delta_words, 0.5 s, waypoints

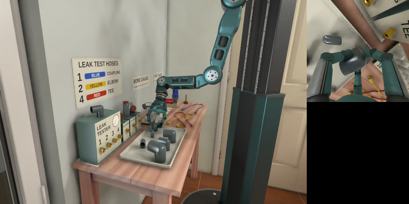R 11 367 943, -19 97 14, 4 -13 99, 35, tips 0 -26 152, 21 12 151, -24 14 152. Base. Camera 1211, 0 24 97, 100 -1 0

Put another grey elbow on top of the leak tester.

R left 10 up 84 near 12 ccw 1 close 15t500520491i479488489m524485487 B500500500
